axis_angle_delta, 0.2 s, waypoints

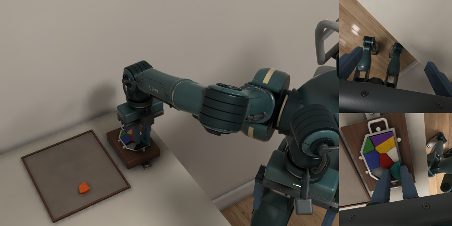R 182 -494 56, 0 0 -100, -84 54 0, 19. L 412 -59 275, 0 0 -100, 0 -100 0, 110. Base. Camera 956 -29 984, -66 -32 -68, -45 89 0

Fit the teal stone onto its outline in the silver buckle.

right position: 0.0 0.0 -0.3; gripper: 1.5
left position: 0.0 0.0 0.0
base: 0.0 0.0 0.0
